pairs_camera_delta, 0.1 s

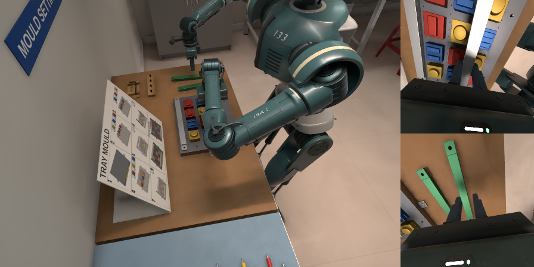R -38 -333 1295, 6 65 76, -8 -75 65, 26. L 49 -89 1052, 5 65 76, 99 -16 6, 22. Base. Camera 832, -6 -65 -76

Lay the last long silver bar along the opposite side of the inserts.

L: position x=+43 y=-18 z=+15 rotation rx=+0.0 ry=+0.2 rz=-0.1 grip=-22 | base forward=+0 left=+0 turn_left=+0.0
